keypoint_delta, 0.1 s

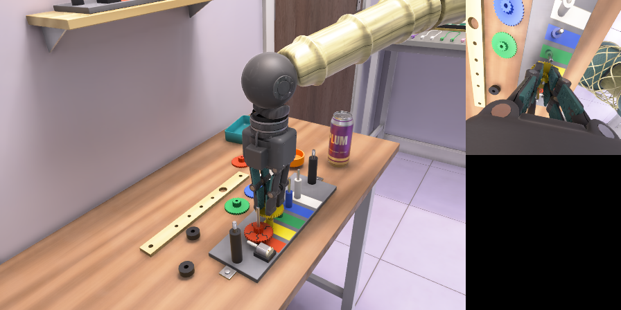R 45 410 537, -1 100 0, 79 0 -61, 13. Camera 488, -3 50 87, 100 6 0

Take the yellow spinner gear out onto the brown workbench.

R499463500510500492490500507
